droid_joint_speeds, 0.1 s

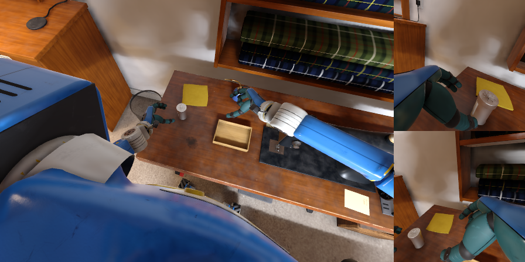R joints 46 43 -72 108 26 -31 96, 495 66 209, -14 68 -72, 98 21 0, 50, tips 15 2 124, 16 91 125, 6 44 74. L joints -28 29 -12 106 -34 -20 129, 430 318 75, 66 -46 -59, -57 -82 0, 69, tips 15 -5 124, 21 -89 125, 4 -89 125. Torso joints 683. Camera 108 27 752, 39 18 -90, 42 -91 0

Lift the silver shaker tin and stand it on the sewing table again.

[0.00, 0.00, 0.00, 0.00, 0.00, 0.00, 0.00, 0.48, 0.000, 0.000, 0.000, 0.000, 0.000, 0.000, 0.000, 0.000, 0.000, 0.03, -0.03, -0.02, -0.03, -0.02, -0.01, -0.01, 0.30, -0.001, -0.027, 0.000, 0.000, 0.021, 0.000, 0.000, 0.024, 0.000, 0.000]
